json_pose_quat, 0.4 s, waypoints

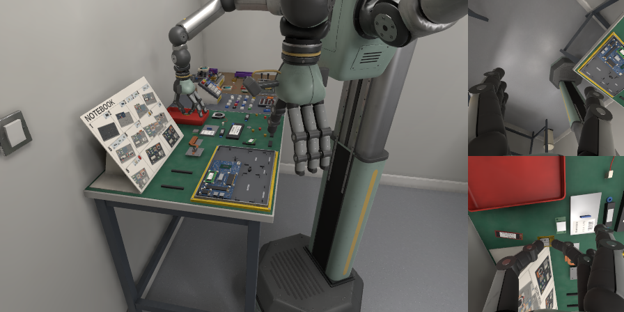R 444 -464 104, -1 -2 -100, -84 55 -1, 12, tips 0 -13 145, 23 83 143, 0 17 146, -23 78 145. L 394 360 361, 0 1 -100, 1 -100 -1, 126, tips 0 76 145, 23 -74 147, 0 -74 147, -23 -74 147. Base. Camera 647 771 620, -28 -81 -52, -94 33 0
{"right": {"position": [0.444, -0.464, 0.104], "rotation": [0.009, 0.474, -0.880, 0.008], "gripper": 0.012, "thumb": [0.000, -0.013, 0.145], "index": [0.023, 0.083, 0.143], "middle": [0.000, 0.017, 0.146], "ring": [-0.023, 0.078, 0.145]}, "left": {"position": [0.394, 0.360, 0.361], "rotation": [0.003, -1.000, -0.004, -0.001], "gripper": 0.126, "thumb": [0.000, 0.076, 0.145], "index": [0.023, -0.074, 0.147], "middle": [0.000, -0.074, 0.147], "ring": [-0.023, -0.074, 0.147]}, "base": [0.000, 0.000, 0.000]}

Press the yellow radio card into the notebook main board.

{"right": {"position": [0.456, -0.313, 0.104], "rotation": [0.012, 0.474, -0.880, 0.006], "gripper": 0.000, "thumb": [0.000, -0.005, 0.141], "middle": [0.000, 0.004, 0.141], "ring": [-0.023, 0.079, 0.145]}, "left": {"position": [0.396, 0.361, 0.359], "rotation": [0.002, -1.000, -0.004, 0.000]}}
